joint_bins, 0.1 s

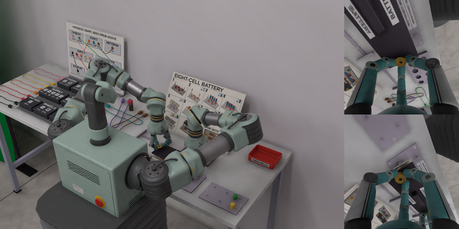R joints 102 27 -110 111 -110 86 120, 444 -96 108, -1 0 -100, -45 89 0, 18, tips 0 -18 145, 13 5 144, -9 17 145. L joints 107 26 -117 111 -105 79 -119, 447 105 107, 0 0 -100, -100 -5 0, 18, tips 0 17 145, 9 -17 144, -12 -8 144. Torso joints 342. Base. Camera -717 -860 1263, 67 51 -55, 59 -81 -3

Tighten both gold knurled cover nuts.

128 128 128 128 128 128 128 36 128 127 128 129 129 128 127 129 128 128 128 128 128 128 128 128 37 128 129 128 129 127 128 127 127 128 128 128 128 128
